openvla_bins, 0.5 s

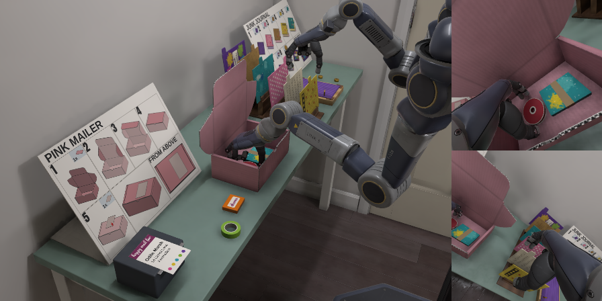R 246 -262 1420, 1 83 56, -88 -25 40, 74, tips 15 2 124, 24 91 125, 6 91 126, -10 41 66, -21 39 59. L 64 38 1352, -1 83 56, 88 28 -39, 70, tips 15 -4 124, 24 -89 125, 6 -89 125, -10 -41 65, -21 -39 57. Base. Camera 815, -1 -83 -56

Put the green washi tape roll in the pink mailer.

128 128 128 128 128 128 197 128 128 128 128 128 128 128 128 128 128 128 128 128 128 128 123 92 86 126 129 127 186 128 128 128 128 128 128 128 128 128 128 128 129 128 128 129 128 128 128
